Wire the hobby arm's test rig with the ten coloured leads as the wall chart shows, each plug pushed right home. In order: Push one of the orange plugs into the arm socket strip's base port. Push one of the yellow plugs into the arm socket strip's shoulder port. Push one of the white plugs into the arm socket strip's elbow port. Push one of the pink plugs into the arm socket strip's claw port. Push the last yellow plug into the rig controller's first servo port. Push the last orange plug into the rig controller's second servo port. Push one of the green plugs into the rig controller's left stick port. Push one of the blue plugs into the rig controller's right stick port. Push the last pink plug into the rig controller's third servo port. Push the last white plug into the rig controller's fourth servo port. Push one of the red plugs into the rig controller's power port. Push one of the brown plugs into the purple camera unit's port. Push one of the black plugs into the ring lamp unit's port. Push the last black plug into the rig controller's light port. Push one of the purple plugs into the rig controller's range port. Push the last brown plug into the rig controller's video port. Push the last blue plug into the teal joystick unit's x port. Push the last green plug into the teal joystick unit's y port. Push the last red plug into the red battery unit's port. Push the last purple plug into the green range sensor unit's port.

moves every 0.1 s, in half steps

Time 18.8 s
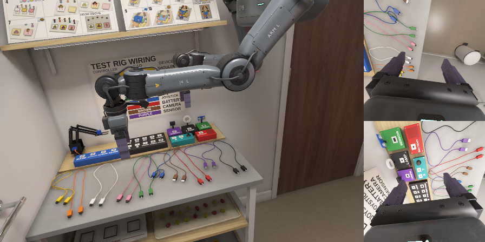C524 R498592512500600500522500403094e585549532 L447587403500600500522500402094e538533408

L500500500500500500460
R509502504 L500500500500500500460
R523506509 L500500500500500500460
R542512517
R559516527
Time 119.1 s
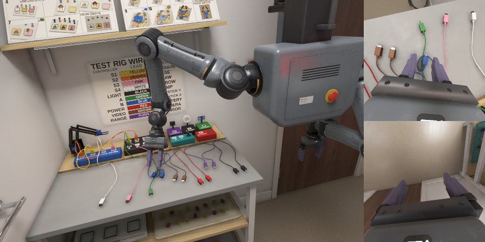C524 R661684501500600500402500481094e666615412 L456642451486582445403500525040e471513469

L492532500490500502500
L492530502492500502500
L494524500e497526522
L498516500
L496508502
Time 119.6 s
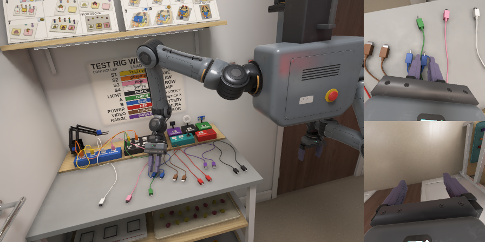C524 R661684501500600500402500481094e666615412 L454649451485579440403500525022e470522476

L492506502
L494506502
L498508502
hold
L500502500
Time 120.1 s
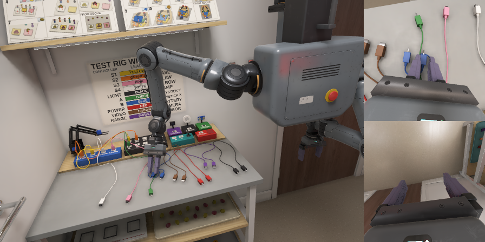C524 R661684501500600500402500481094e666615412 L453651452485579440403500525022e469523476

L500500500500500500478
hold
hold
hold
hold
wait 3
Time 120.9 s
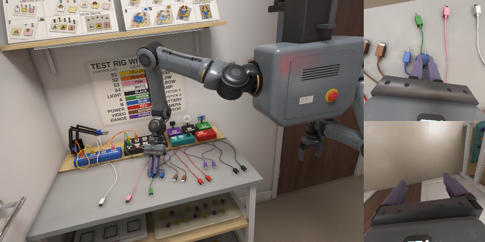C524 R661684501500600500402500481094e666615412 L453651452485579440403500525015e469523476

L500486500506500498500
L498470500514498496500
L496456504522498495500
L494448510530498493500e518420422
L489450524534494493500
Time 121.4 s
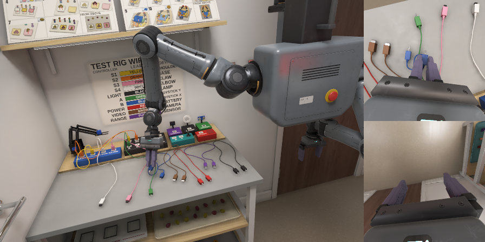C524 R661684501500600500402500481094e666615412 L452641454490590457403500523015e471509462

L483458536534490493500
L477464545534488493500
L473468549534488493500
L473470551534486495500
L473470553536486497500
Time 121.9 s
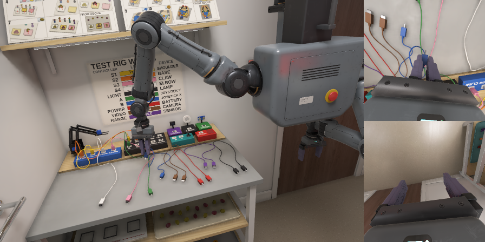C524 R661684501500600500402500481094e666615412 L446631467498599488401500511015e475499444

L473470553536488497500e509490446
L473472553536488497500e507496450
L475476551536486499500
L475478551536486499500
L475480549536488499500
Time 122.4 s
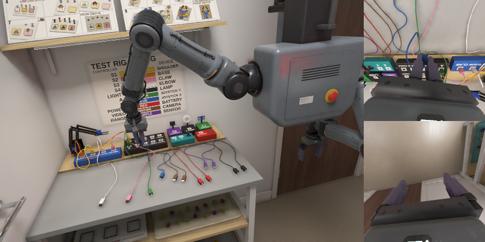C524 R661684501500600500402500481094e666615412 L439624481500598522400500499015e476499429

L477484547536488501500
L477488547536488503500
L477490547536488503500
L477492545536490503500
L477496543536490505500
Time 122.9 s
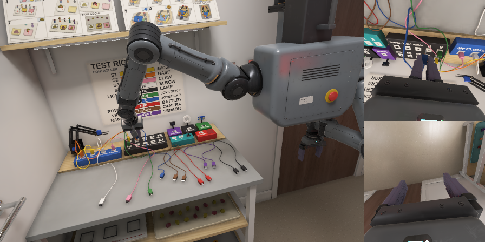C524 R661684501500600500402500481094e666615412 L432621494494585553401500488015e474507417

L479500544536488507500
L481502542536488507500
L481510540534490505500
L481520536530492505500
L487536524522494505500
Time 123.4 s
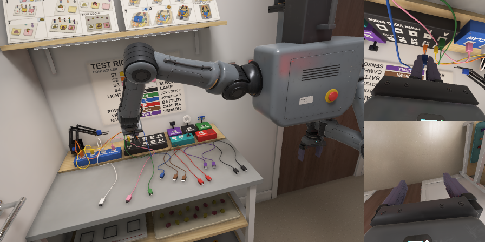C524 R661684501500600500402500481094e666615412 L427624505484564575402500479015e470521413

L494544512512496504500
L498536506
L500524502
L498512500
hold
